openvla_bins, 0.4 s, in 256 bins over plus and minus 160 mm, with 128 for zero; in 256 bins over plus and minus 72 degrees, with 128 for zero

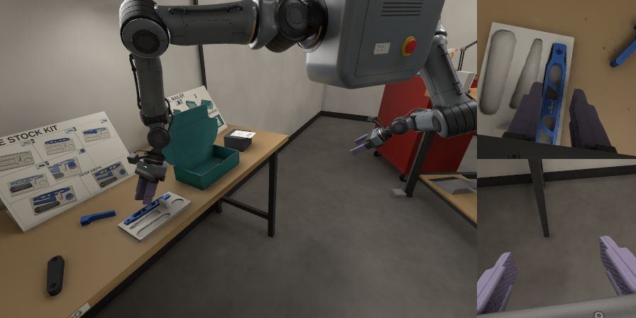R 590 -62 1144, -54 40 74, 53 -52 67, 94. L -315 131 757, -26 96 2, -82 -24 52, 33. Base. Camera 509, -4 -89 -46

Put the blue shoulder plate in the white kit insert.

128 128 128 128 128 128 255 72 115 106 123 138 139 103 128 128 128
